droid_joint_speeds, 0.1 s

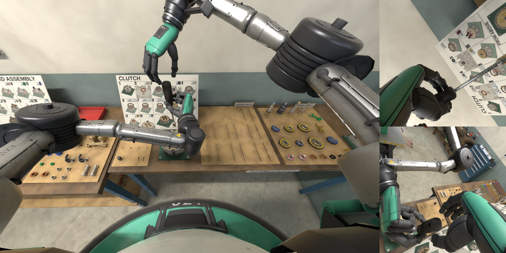R joints 95 6 -78 51 122 -96 -77, 476 55 368, 0 0 -100, -62 79 0, 45, tips 15 17 124, 21 76 125, 4 77 125, -13 77 121, -28 79 109. L joints 71 21 -102 114 -19 -108 13, 469 52 271, 66 75 -7, -75 66 0, 21, tips 15 -29 124, 24 -65 125, 7 -66 125, -10 -42 56, -22 -42 51. Torso joints 410. Base. Head -3 51. Camera 80 -4 595, 62 -3 -78, -5 -100 0

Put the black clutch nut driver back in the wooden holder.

[0.00, 0.03, 0.01, 0.05, 0.00, 0.01, 0.02, 0.53, 0.000, 0.000, 0.000, 0.000, 0.000, 0.000, 0.000, 0.000, 0.000, 0.000, 0.000, 0.000, 0.000, 0.000, 0.000, -0.15, 0.04, 0.28, 0.21, 0.24, -0.21, 0.30, 0.93, 0.000, 0.000, 0.000, 0.000, 0.000, 0.000, 0.000, 0.000, 0.000, 0.000, 0.000, 0.000, 0.000, 0.000, 0.000, 0.003, 0.000, 0.000, 0.00, 0.00, 0.00]
